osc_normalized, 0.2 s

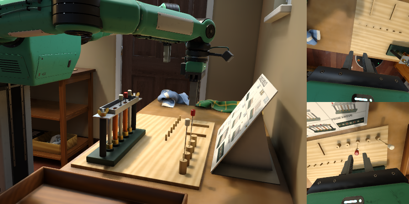R 671 -75 204, -1 0 -100, 0 -100 0, 28. L 483 334 292, 0 0 -100, 1 -100 0, 27. Base. Camera 779 -922 387, -26 94 -22, 96 28 4

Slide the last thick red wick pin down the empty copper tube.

[0.003, 0.002, -0.006, 0.000, 0.000, 0.000, 0.50, 0.000, 0.000, 0.000, 0.000, 0.000, 0.000, 0.51, 0.000, 0.000, 0.000]
